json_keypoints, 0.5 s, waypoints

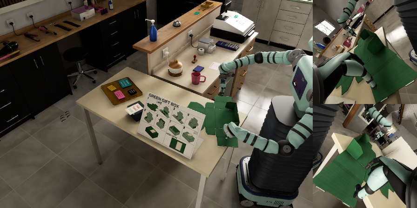R 486 -223 927, 2 11 -99, 8 99 11, 35, tips 13 7 95, 13 73 98, 6 37 63. L 481 208 927, 3 -11 -99, -10 99 -11, 37, tips 13 -4 103, 13 -71 95, 5 -36 63. Base. Camera 728 1325 2113, 14 -74 -65, -99 -16 -2
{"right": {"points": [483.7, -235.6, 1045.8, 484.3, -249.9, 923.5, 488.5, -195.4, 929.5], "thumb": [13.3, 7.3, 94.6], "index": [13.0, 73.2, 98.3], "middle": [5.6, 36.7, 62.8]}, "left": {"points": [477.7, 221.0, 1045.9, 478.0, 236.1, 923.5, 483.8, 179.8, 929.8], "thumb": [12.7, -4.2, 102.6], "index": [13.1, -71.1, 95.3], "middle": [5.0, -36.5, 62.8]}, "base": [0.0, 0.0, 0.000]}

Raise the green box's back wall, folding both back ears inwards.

{"right": {"points": [529.3, -192.0, 1025.3, 535.7, -198.5, 903.8, 544.3, -158.3, 909.2], "thumb": [13.2, 17.7, 89.8], "index": [13.0, 64.0, 90.9], "middle": [5.6, 36.7, 60.8]}, "left": {"points": [521.1, 184.0, 1025.4, 526.7, 194.2, 903.5, 538.5, 147.3, 909.8], "thumb": [13.3, -11.9, 90.6], "index": [13.1, -65.2, 91.5], "middle": [4.8, -36.6, 62.9]}, "base": [0.1, 0.0, 0.000]}
